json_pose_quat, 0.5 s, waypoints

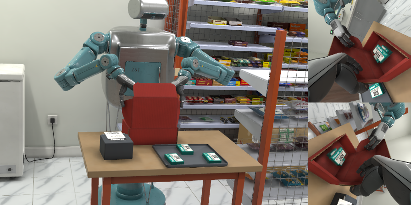R 526 -147 980, 44 -9 -90, 21 98 1, 41, tips 15 18 124, 21 74 126, 4 74 125. L 526 71 979, 43 9 -90, -22 98 0, 40, tips 14 -19 124, 21 -73 125, 4 -74 125. Base. Camera 2354 -548 1462, -93 26 -24, 25 96 7
{"right": {"position": [0.526, -0.147, 0.980], "rotation": [0.228, 0.106, 0.968, -0.021], "gripper": 0.041, "thumb": [0.015, 0.018, 0.124], "index": [0.021, 0.074, 0.126], "middle": [0.004, 0.074, 0.125]}, "left": {"position": [0.526, 0.071, 0.979], "rotation": [0.226, -0.107, 0.968, 0.023], "gripper": 0.040, "thumb": [0.014, -0.019, 0.124], "index": [0.021, -0.073, 0.125], "middle": [0.004, -0.074, 0.125]}, "base": [0.000, 0.000, 0.000]}

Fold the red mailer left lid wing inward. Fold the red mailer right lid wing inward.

{"right": {"position": [0.518, -0.119, 0.979], "rotation": [0.226, 0.035, 0.973, -0.007], "gripper": 0.038, "thumb": [0.016, 0.022, 0.125], "middle": [0.004, 0.075, 0.126]}, "left": {"position": [0.519, 0.043, 0.979], "rotation": [0.229, -0.036, 0.973, 0.007], "gripper": 0.038, "thumb": [0.015, -0.020, 0.125], "index": [0.022, -0.074, 0.125]}}
